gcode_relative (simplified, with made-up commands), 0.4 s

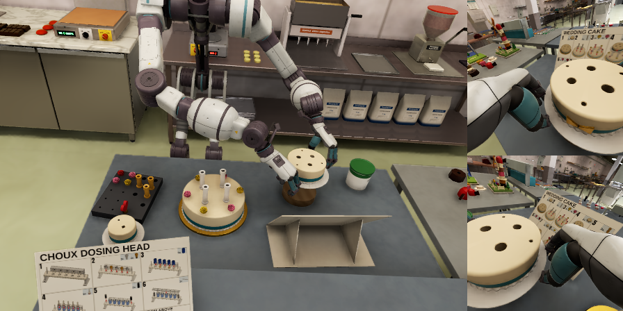R 671 432 128, -21 28 -94, 78 63 1, 37, tips 17 30 153, 29 88 155, 6 86 154. L 520 569 129, 30 -17 -94, -54 -84 -2, 34, tips 18 -32 153, 29 -87 155, 6 -85 154. Base. Camera 1684 205 1021, -79 1 -61, -5 100 8

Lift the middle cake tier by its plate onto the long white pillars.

T1 G91 G1 X-0.7 Y0.4 Z56.1 A0.0 B0.0 C0.0 S21.7
T2 G91 G1 X0.2 Y0.1 Z56.5 A0.0 B0.0 C0.0 S19.5
